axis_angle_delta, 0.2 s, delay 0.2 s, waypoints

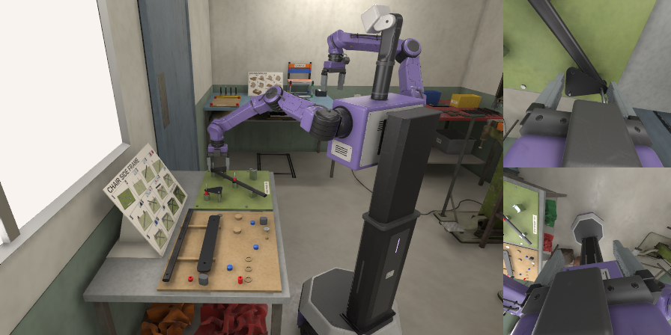R 357 -38 464, 0 0 -100, 0 -100 0, 94. L 566 478 65, 0 0 -100, 47 88 0, 82. Base. Camera -743 992 702, 80 -43 -41, -47 -88 1

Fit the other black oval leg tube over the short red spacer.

right position: 0.0 0.0 0.0
left position: -0.1 0.1 1.8; rotation: -0.12 -0.37 -0.92 0.7; gripper: 8.3
base: 0.0 0.0 0.0
